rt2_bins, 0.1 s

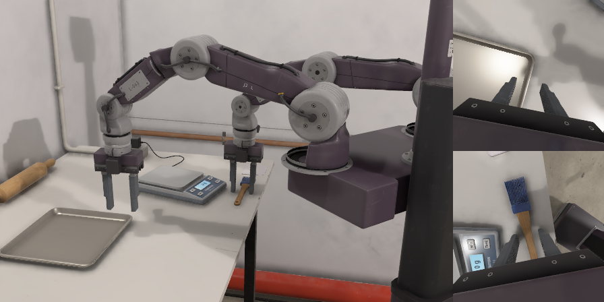R 514 62 15, 1 1 -100, -71 -71 -2, 45. L 470 462 75, 0 -1 -100, -68 -73 1, 53. Camera -700 900 632, 80 -51 -32, -54 -84 1

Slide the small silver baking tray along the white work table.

0 128 128 128 128 128 128 152 127 131 121 128 128 126 131
